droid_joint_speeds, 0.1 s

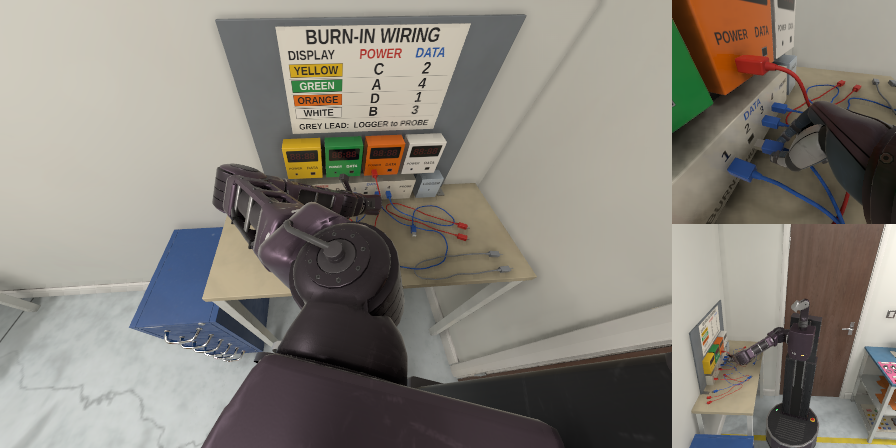R joints 74 32 135 105 -2 -23 -22, 70 -621 42, 18 -62 -77, -96 -27 0, 5, tips 12 26 105, 13 50 106, 6 38 53, -8 36 47, -19 35 43. Torso joints 692. Base. Head -78 52. Camera 66 -77 605, 13 -60 -79, -98 -21 0

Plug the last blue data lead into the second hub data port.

[0.18, 0.02, -0.02, -0.12, 0.01, 0.55, 0.08, 1.00, 0.000, 0.000, 0.000, 0.000, 0.000, 0.000, 0.000, 0.000, 0.000, 0.000, 0.000, 0.000, 0.000, 0.000, 0.000, 0.000, 0.000, 0.000, 0.00, 0.00, 0.00]
